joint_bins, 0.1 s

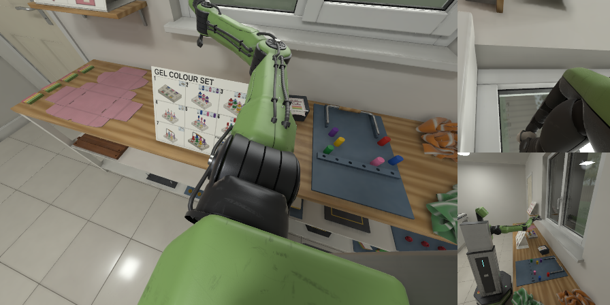R joints 9 88 64 -36 28, 428 -862 1108, -4 -95 -32, 84 -21 50, 1, tips 16 34 125, 16 56 126, 6 44 66, -10 42 58. Torso joints 561. Base. Head -72 56. Camera 72 -68 1305, 17 -53 -83, -95 -31 0

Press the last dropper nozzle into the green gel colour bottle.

119 131 128 134 137 0 127 128 128 128 128 128 128 128 128 128 128 128 126 128 128 128 128 128
